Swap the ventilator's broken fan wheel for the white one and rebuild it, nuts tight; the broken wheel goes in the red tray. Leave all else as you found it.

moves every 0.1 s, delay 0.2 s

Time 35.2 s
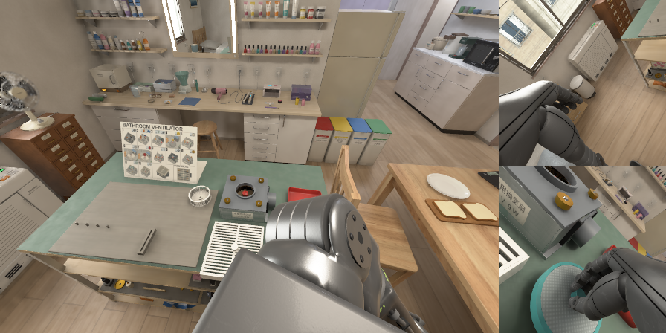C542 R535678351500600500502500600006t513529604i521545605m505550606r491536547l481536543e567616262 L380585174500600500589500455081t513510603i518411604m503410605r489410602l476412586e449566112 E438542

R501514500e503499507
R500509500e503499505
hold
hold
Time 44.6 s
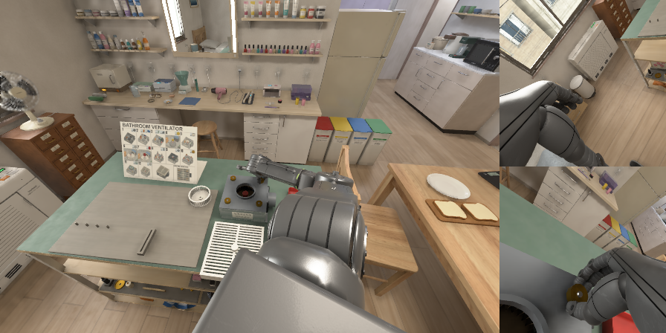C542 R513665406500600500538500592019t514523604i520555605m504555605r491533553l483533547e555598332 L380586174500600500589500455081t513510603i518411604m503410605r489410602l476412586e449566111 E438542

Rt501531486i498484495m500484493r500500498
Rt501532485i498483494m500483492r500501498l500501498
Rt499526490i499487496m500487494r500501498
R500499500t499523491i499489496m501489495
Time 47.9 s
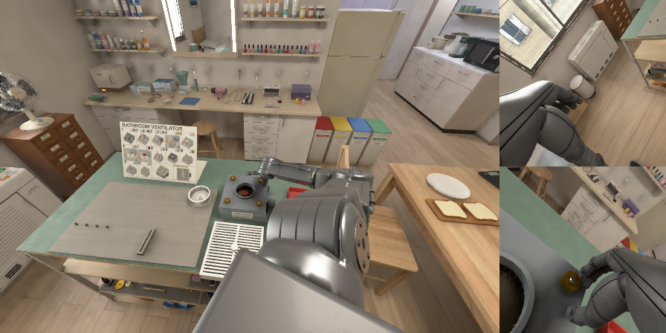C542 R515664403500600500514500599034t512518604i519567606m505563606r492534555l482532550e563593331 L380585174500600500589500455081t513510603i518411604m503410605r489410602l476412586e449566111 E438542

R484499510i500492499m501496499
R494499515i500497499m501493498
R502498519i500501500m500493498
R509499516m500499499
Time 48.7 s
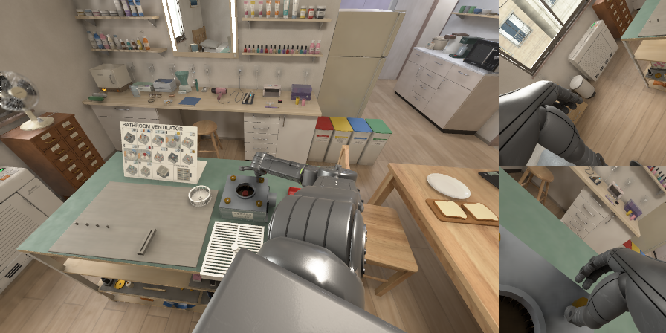C542 R511664409499600499514501599033t516516604i520562605m505562605r492534555l482532550e558594334 L380585174500600500589500455081t513510603i518411604m503410605r489410602l476412586e449566111 E438542

R517500488t492505500
R509500483t492508499
R502500479t497504500
R494499483t501501500
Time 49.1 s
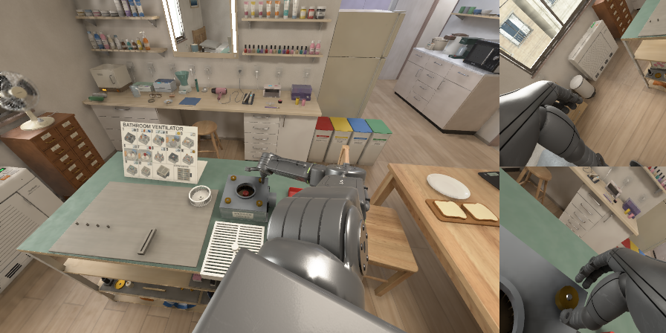C542 R517664408499600500514500599036t514514605i520562605m506562605r492534555l482532550e562592333 L380586174500600500589500455081t513510603i518411604m503410605r489410602l476412586e450567112 E438542

R486499491t502499500
R479499498t502499500
R473499501
R476500504i500493500
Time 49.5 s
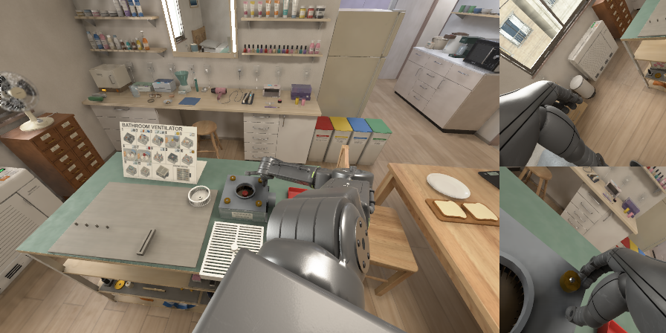C542 R516664403500600500514500599034t512517604i520566605m506562605r492534555l482532550e564592330 L380585174500600500589500455081t513510603i518411604m503410605r489410602l476412586e449566111 E438542

R484499509i500493500
R497499510i500497500m501493499
R511498507i500501500m500494498e503493503
R517499502m500498499
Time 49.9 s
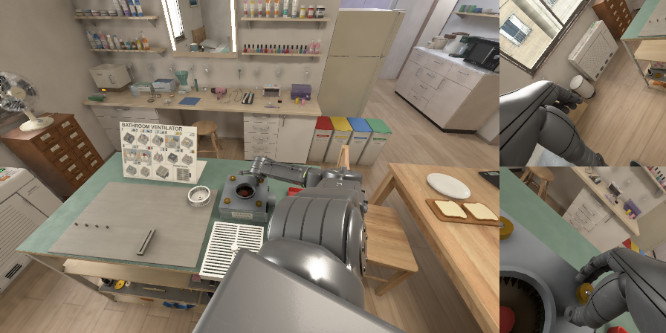C542 R509664404500600500514500599035t512517604i520562605m505566606r492534555l482532550e559595332 L380585174500600500589500455081t513510603i518411604m503410605r489410602l476412586e449566111 E438542

Ri500501500m500501500
hold
R503499500
hold
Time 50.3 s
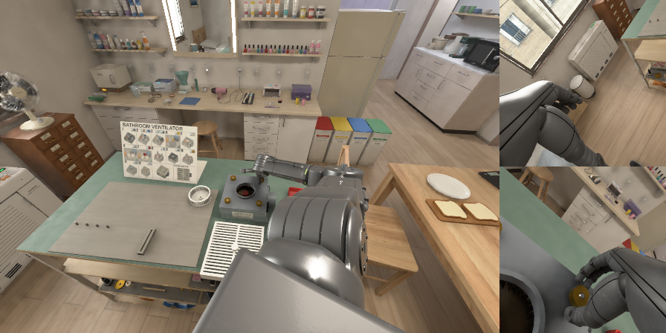C542 R512664406499600500514500599032t512517604i520562605m506561605r492534555l482532550e560593333 L380585174500600500589500455081t513510603i518411604m503410605r489410602l476412586e449566111 E438542

hold
R498500506500500499500
R498500511
R507500511
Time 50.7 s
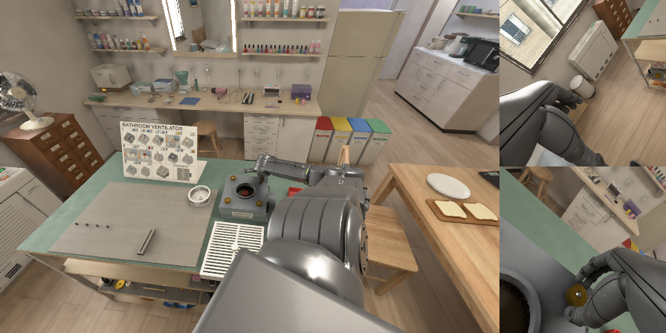C542 R513664406499600500514500599033t513517604i520562605m506562605r492534555l482532550e561592333 L380585174500600500589500455081t513510603i518411604m503410605r489410602l476412586e449566111 E438542

R517499505
R518499495t500504500
R514500486501500500500t498507499
R506500480t498508499
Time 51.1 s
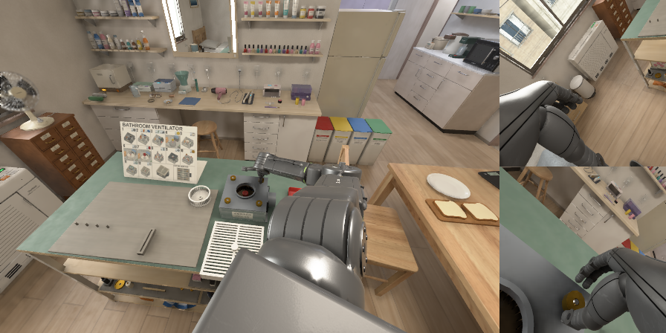C542 R515664409500600499514501599039t514511605i520562605m506562605r492534555l482532550e561592334 L380585174500600500589500455081t513510603i518411604m503410605r489410602l476412586e449566111 E438542

R500500479t500503500
R490499486t500500501
R482500494t500499500
R475500500t500499500e485503509
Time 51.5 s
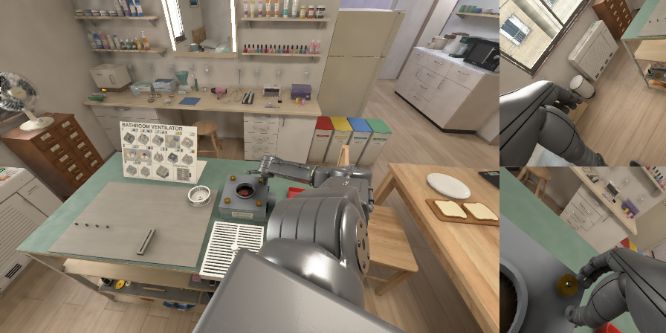C542 R517664404500600500514500599031t512518604i520562605m506562605r492534555l482532550e564592331 L380585174500600500589500455081t513510603i518411604m503410605r489410602l476412586e449566111 E438542

R473500502i501494499
R480499507i500492499
R490499512i500494499m500494499
R499498517i500499500m500493499
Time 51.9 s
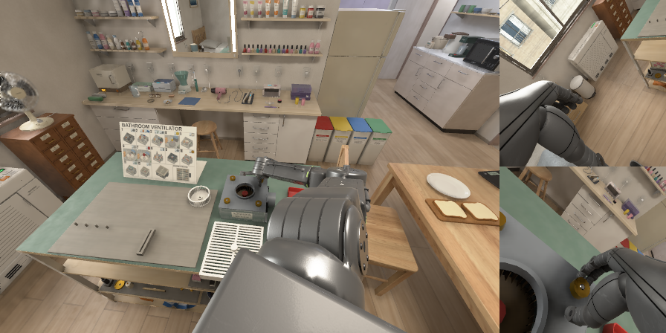C542 R511664403501600500514500599037t512517605i520565606m505568606r492534555l482532550e560593332 L380585174500600500589500455081t513510603i518411604m503410605r489410602l476412586e448566111 E438542

R506498519i500501501
R513499513m500499500
R518499505i500501500m500501500
R522500499
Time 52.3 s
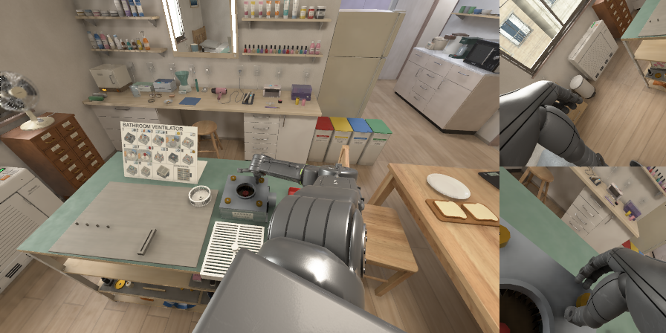C542 R510664409500600500514500599032t512517605i520561605m505561605r492534555l482532550e557594335 L380586174500600500589500455081t513510603i518411604m503410605r489410602l476412586e449566111 E438542

R523500497
R520500491t493504499
R513500485t492507499
R505500481t495508499
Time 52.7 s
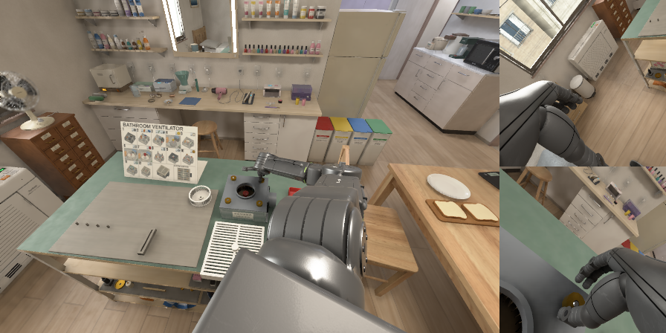C542 R515664409500600500514500599038t518511605i520562605m505562605r492534555l482532550e560592334 L380586174500600500589500455081t513510603i518411604m503410605r489410602l476412586e450567111 E438542

R499500480t500502500
R490499486t502500500
R482499494e492502505
R475499500t501499500
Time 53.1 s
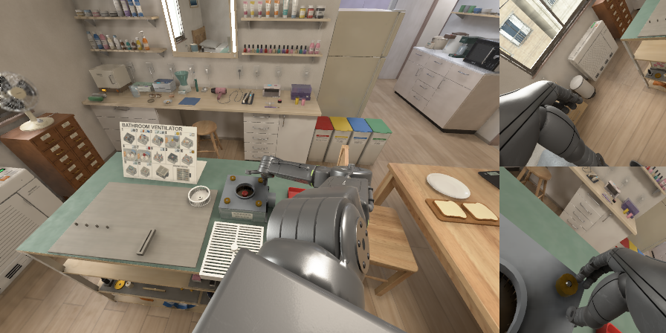C542 R517664404500600500514500599031t511518604i520562605m505562605r492534555l482532550e563591331 L380585174500600500589500455081t513510603i518411604m503410605r489410602l476412586e449566111 E438542

R473500502
R480500507i500492500
R489499512i500494499m501494499
R499498517i500499500m501493499
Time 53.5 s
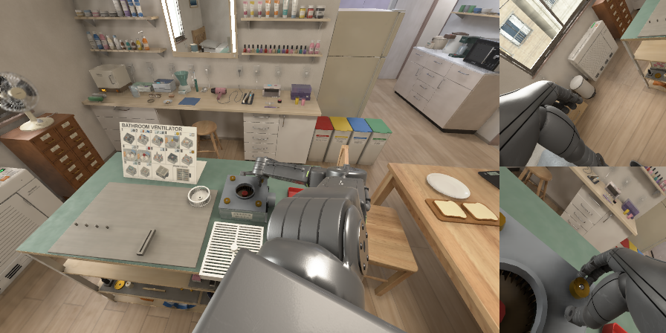C542 R510664403501600500514500599036t513517604i520564605m504568606r492534555l482532550e559593333 L380585174500600500589500455081t513510603i518411604m503410605r489410602l476412586e449566111 E438542

R506498519i500501500
R513499513m500499500
R518500505m500501500
R522500499
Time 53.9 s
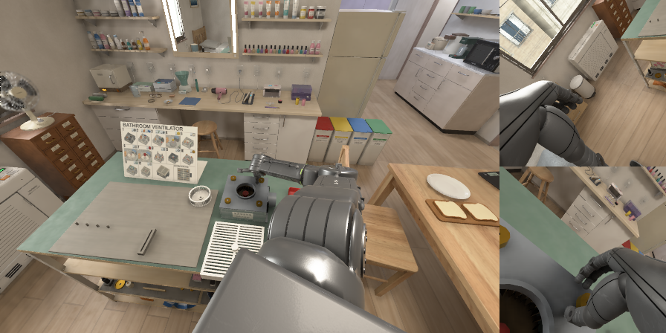C542 R509664408501600500514500599031t513517604i520561605m506561605r492534555l482532550e557594335 L380586174500600500589500455081t513510603i518411604m503410605r489410602l476412586e449567111 E438542

R523499497
R519500491t493503500
R513500485t491507499
R505501481t494508499e514496492
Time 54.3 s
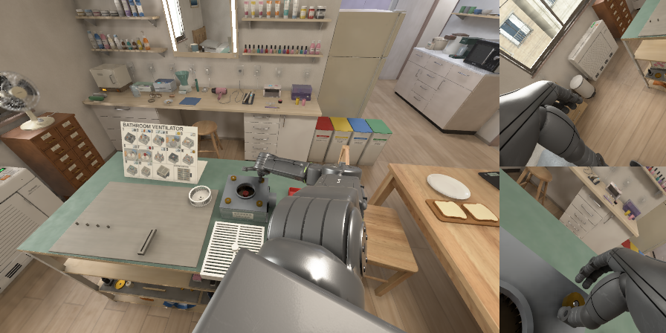C542 R515664409500600500514500599038t519511605i520562605m505562605r492534555l482532550e560592334 L380586174500600500589500455081t513510603i518411604m503410605r489410602l476412586e450567111 E438542

R499500480t499502500
R490499486t502500500
R482499494
R476499500
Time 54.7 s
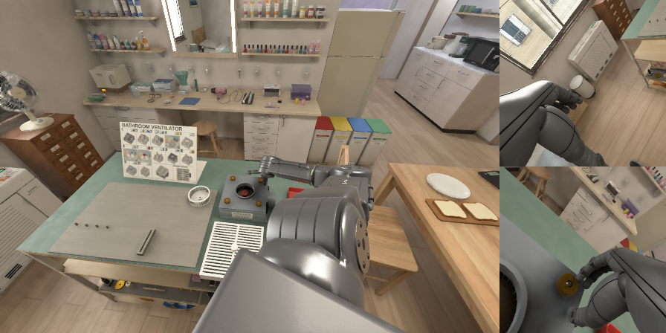C542 R517664404500600500514500599031t510518604i520562605m505562605r492534555l482532550e563591331 L380585174500600500589500455081t513510603i518411604m503410605r489410602l476412586e449566111 E438542

R473499502
R480499507i501492499
R490499511i500494499m501494499
R504499509i500499500m500493499
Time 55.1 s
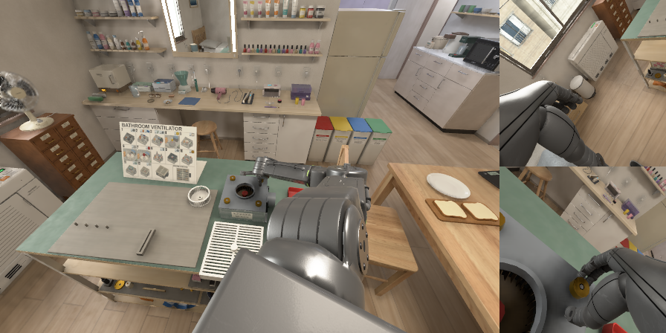C542 R511664403501600500514499599036t512517604i520565606m505567606r492534555l482532550e560592332 L380585174500600500589500455081t513510603i518411604m503410605r489410602l476412586e448566111 E438542

R515499504
R516499500m500499500
Ri500501500m500501500
hold
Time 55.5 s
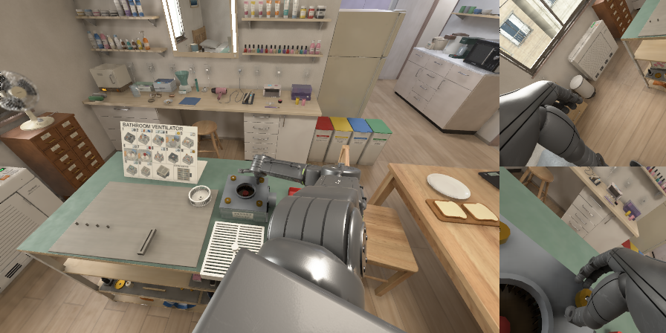C542 R511664406501600500514500599031t512517604i520561605m505561605r492534555l482532550e559593334 L380585174500600500589500454081t513510603i518411604m503410605r489410602l476412586e450566111 E438542

hold
hold
hold
R499500506
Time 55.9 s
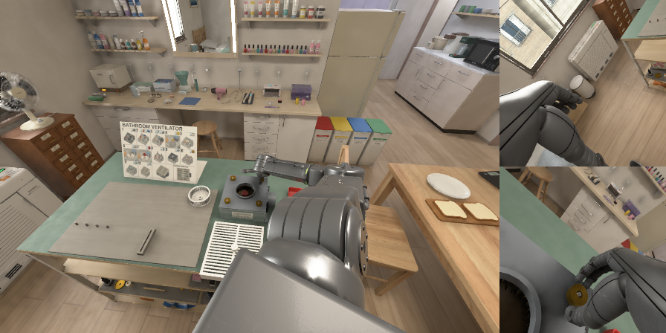C542 R513664406500600500514500599032t512517604i520562605m505562605r492534555l482532550e560592333 L380585174500600500589500455081t513510603i518411604m503410605r489410602l476412586e449566111 E438542

R499500512
R508500511e497495505
R517499505
R519499495
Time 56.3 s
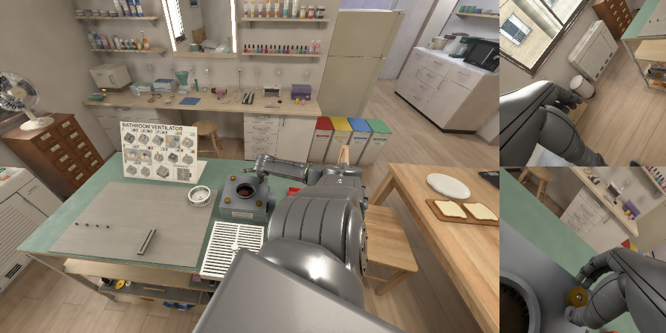C542 R512664408500600500514500599035t512515604i520562605m505562605r492534555l482532550e558592335 L380585174500600500589500455081t513510603i518411604m503410605r489410602l476412586e449566111 E438542

R514499487t499506500
R506500481t499507500
R499500479t500502500
R490500486
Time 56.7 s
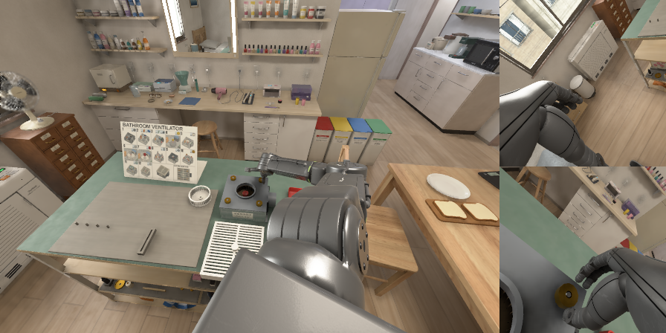C542 R517664407500600500514500599034t513515604i520562605m505562605r492534555l482532550e562590334 L380585174500600500589500454081t513510603i518411604m503410605r489410602l476412586e449566111 E438542

R482499494t500499500
R476499500
R473499502i501494500
R480499507i500492500
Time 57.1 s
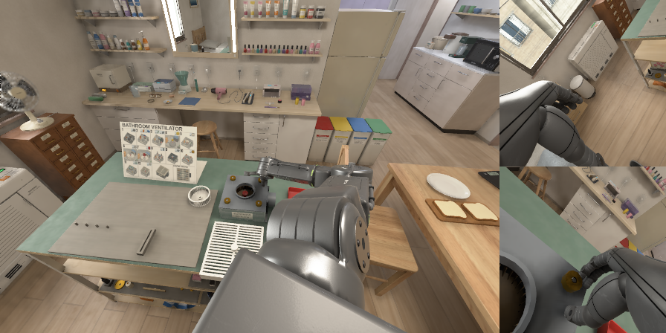C542 R515664403500600501514499599034t513517604i519567605m505562605r492534555l482532550e563591332 L380585174500600500589500455081t513510603i518411604m503410605r489410602l476412586e449566111 E438542

R489499512i500494499
R499499517i500499500m501493499
R506499519i500501500
R513499513m500499500e499494504
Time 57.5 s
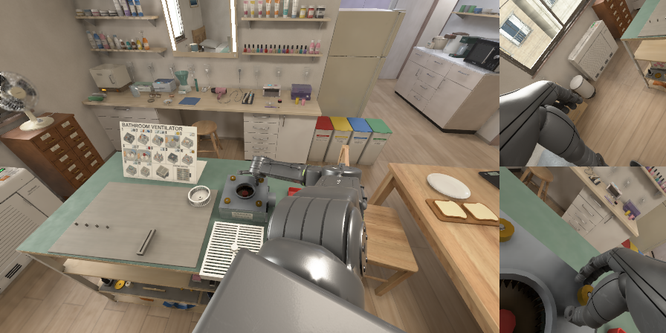C542 R509664405501600500514500599033t513517604i520561605m505564605r492534555l482532550e558593334 L380585174500600500589500455081t513510603i518411604m503410605r489410602l476412586e449566111 E438542

R518499505m500501500
R522499499i500501500
R523499497
R519500491t493504499
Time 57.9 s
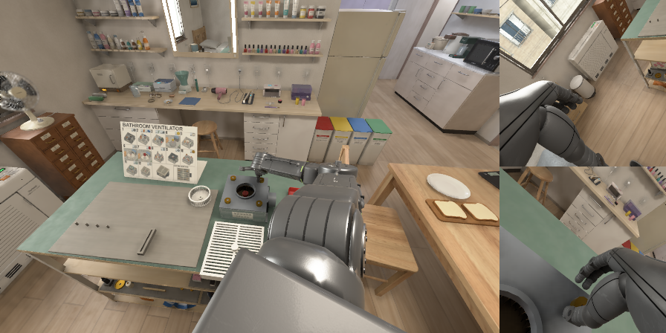C542 R512664409500600500514500599034t518515605i520562605m506562605r492534555l482532550e559591335 L380585174500600500589500455081t513510603i518411604m503410605r489410602l476412586e449566111 E438542

R513500486t491507499
R505500481t494508499
R499500480t499502500
R490499486t502500500
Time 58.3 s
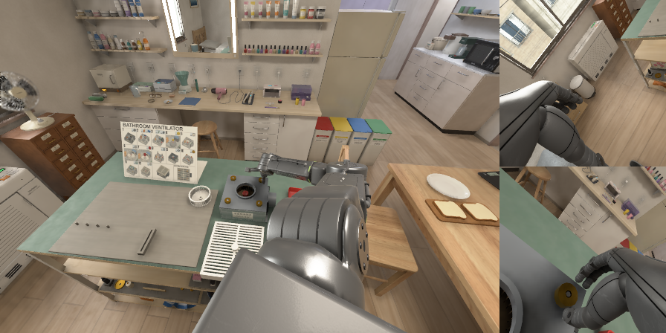C542 R517664408500600500514500599034t512515604i520562605m506562605r492534555l482532550e562590334 L380586174500600500589500455081t513510603i518411604m503410605r489410602l476412586e449567111 E438542

R482499494
R476499500t502499500i500498500
R473499502e483504510
R480499507i500492499m500499500
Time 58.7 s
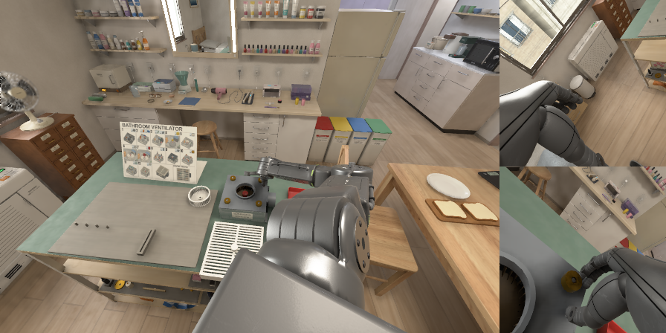C542 R515664403501600500514499599034t512517604i519567606m506562605r492534555l482532550e563591332 L380585174500600500589500455081t513510603i518411604m503410605r489410602l476412586e449566111 E438542

R489499512i500494499m500494499
R499499517i500499500m500493499
R506499519
R513499513m501500500
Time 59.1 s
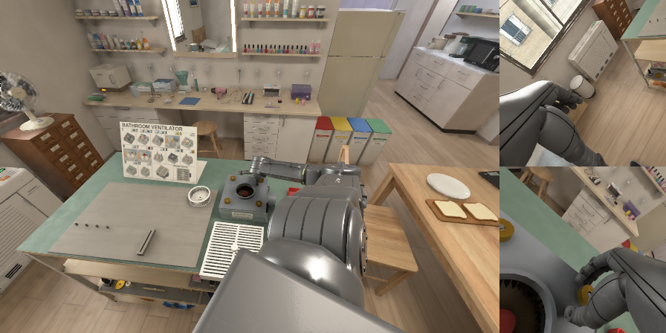C542 R509664406500600500514500599032t513517604i520560605m505563605r492534555l482532550e558592335 L380586174500600500589500455081t513510603i518411604m503410605r489410602l476412586e449566111 E438542

R518499505i500501500m500501500
R521499499
R523499497t496502500
R519500491t492504500
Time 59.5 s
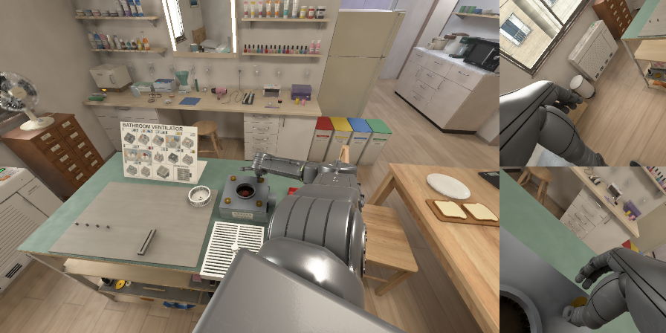C542 R511664410500600500514500599034t516515604i520562605m506561605r492534555l482532550e557591336 L380586174500600500589500455081t513510603i518411604m503410605r489410602l476412586e449567111 E438542

R513500485t491507499
R505501480t494508499
R499500480t500502500
R490499487t502500500
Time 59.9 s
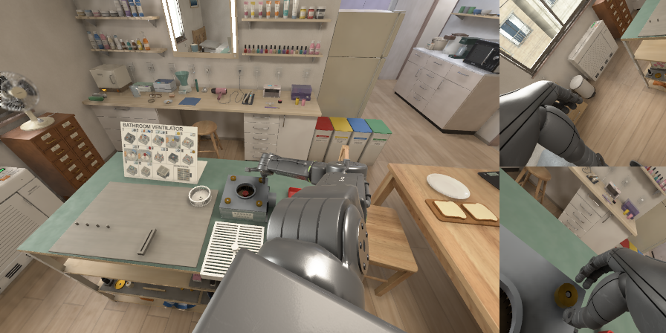C542 R517664407500600500514500599033t511516604i520562605m505562605r492534555l482532550e563590333 L380585174500600500589500455081t513510603i518411604m503410605r489410602l476412586e449567111 E438542

R482499495e493502505
R476499500t502499500
R473499502i501494499
R480499507i501492499
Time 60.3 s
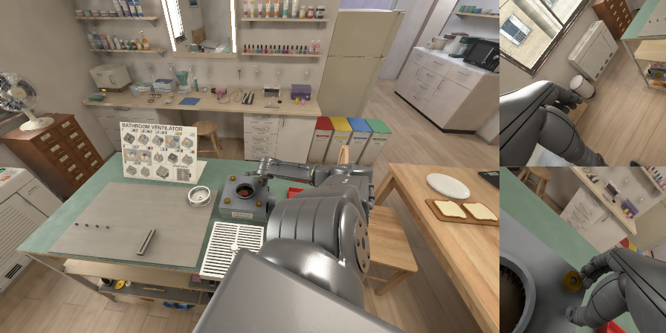C542 R514664403500600501514499599035t512517604i519568606m505562605r492534555l482532550e562590333 L380585174500600500589500455081t513510603i518411604m503410605r489410602l476412586e449567111 E438542

R490499511i500494499
R505499509i500499500m501493499
R516498504i500501501
R517499500i500502501m500499500
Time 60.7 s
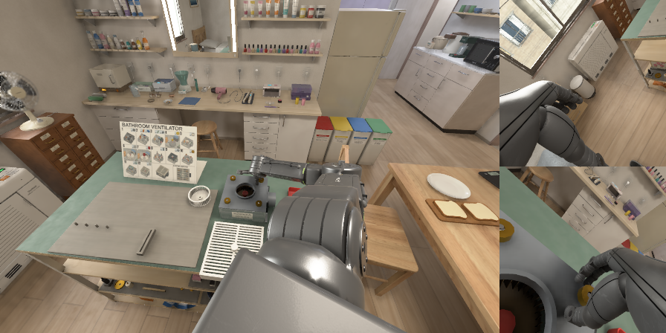C542 R509664405500600500514500599033t513517604i520560605m505564605r492534555l482532550e559591335 L380585174500600500589500455081t513510603i518411604m503410605r489410602l476412586e449566111 E438542

Rm500501500
hold
hold
hold
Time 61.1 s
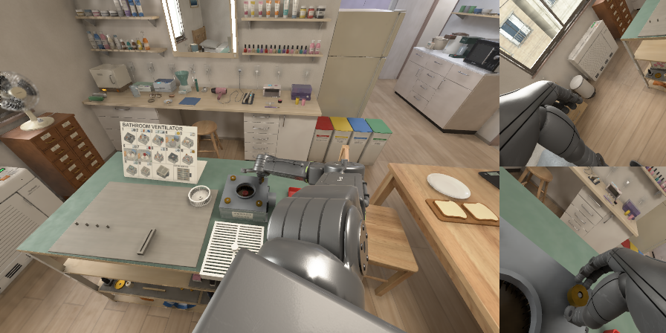C542 R513663406500600500514500599032t513517604i520562606m505561605r492534555l482532550e560590334 L380585174500600500589500455081t513510603i518411604m503410605r489410602l476412586e449566111 E438542

hold
R498500506
R498500511
R506499511
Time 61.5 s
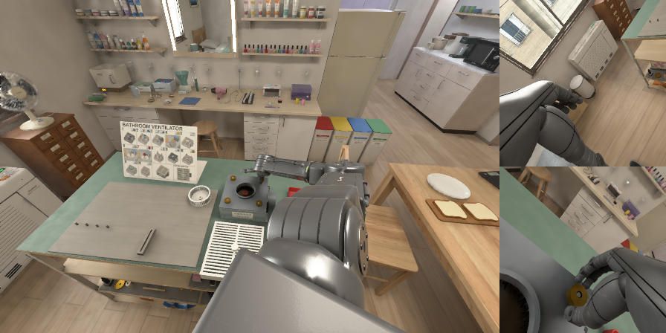C542 R513663406500600500514500599032t513517604i520562606m505562605r492534555l482532550e560590335 L380585174500600500589500455081t513510603i518411604m503410605r489410602l476412586e449566111 E438542

R517499505
R518499495t500504500e513490496
R514500486t498507500
R506500480t498508500
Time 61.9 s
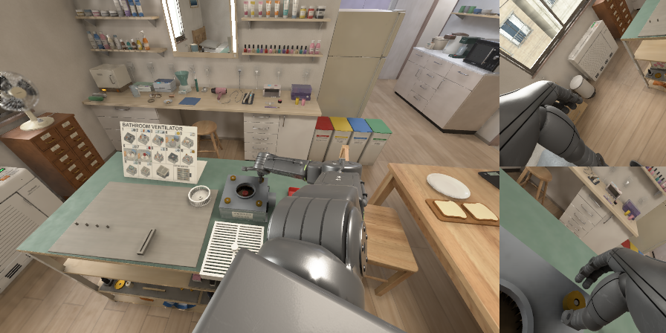C542 R514663409500600500514500599038t515511605i520562606m505562605r492534555l482532550e560590335 L380585174500600500589500455081t513510603i518411604m503410605r489410602l476412586e449566111 E438542

R500500479t499503500
R491499486t499500500
R483499494t500498500
R475499500
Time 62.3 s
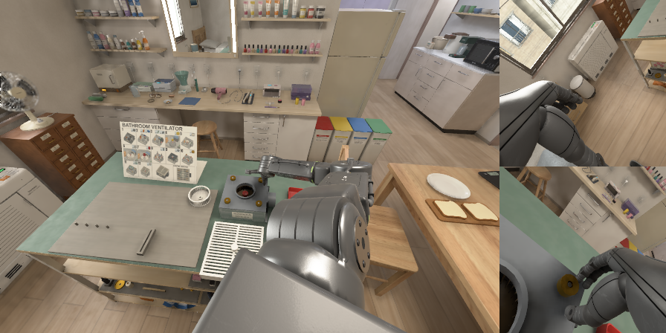C542 R517664404500600500514500599031t513518605i520562606m505562605r492534555l482532550e564588333 L380585174500600500589500455081t513510603i518411604m503410605r489410602l476412586e449566111 E438542

R473500502i500494499
R479499507i500491499m500499500
R489499512m501494499
R500499517i500499500m500494499
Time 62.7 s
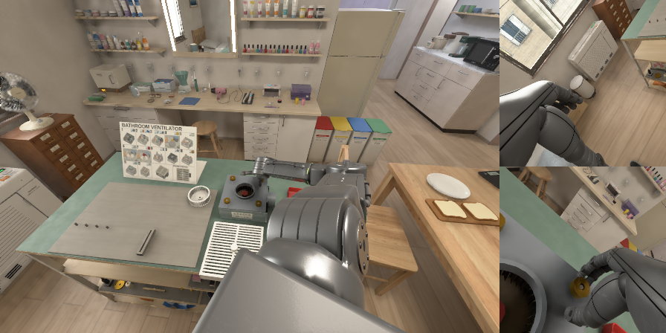C542 R510664403500600500514500599036t512516605i520563605m505568606r492534555l482532550e559591334 L380585174500600500589500455081t513510603i518411604m503410605r489410602l476412586e449566111 E438542

R507499519i500502500
R513499513m500500501
R518499505m500501500e507491501
R521499499m500501500
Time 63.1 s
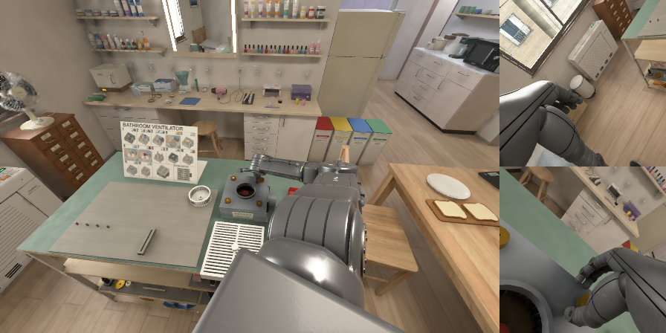C542 R509663408500600500514500599032t512516605i520561605m505561605r492534555l482532550e557592336 L380585174500600500589500455081t513510603i518411604m503410605r489410602l476412586e449566111 E438542

R523499496500500500500
R518500491t496506499
R511500486t497508499
R504500481
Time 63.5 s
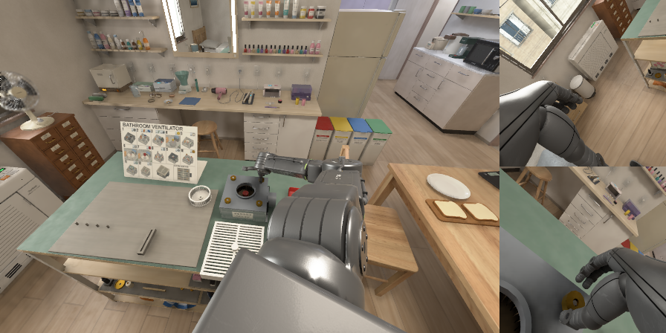C542 R516663409500600500514500599038t513511605i520562605m505562605r492534555l482532550e561588336 L380585174500600500589500455081t513510603i518411604m503410605r489410602l476412586e449566112 E438542

R499499480t500501500
R490499486t501499500
R482499494
R476500500
